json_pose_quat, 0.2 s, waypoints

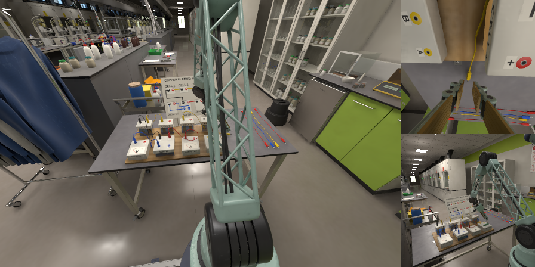R 345 -598 70, -44 -32 -84, 59 -81 1, 26. Base. Camera 31 141 645, 46 -62 -63, -80 -60 0
{"arm": {"position": [0.345, -0.598, 0.070], "rotation": [0.090, 0.912, 0.294, -0.270], "gripper": 0.026}, "base": [0.000, 0.000, 0.000]}

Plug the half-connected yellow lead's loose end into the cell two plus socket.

{"arm": {"position": [0.345, -0.598, 0.067], "rotation": [0.090, 0.913, 0.294, -0.269]}}
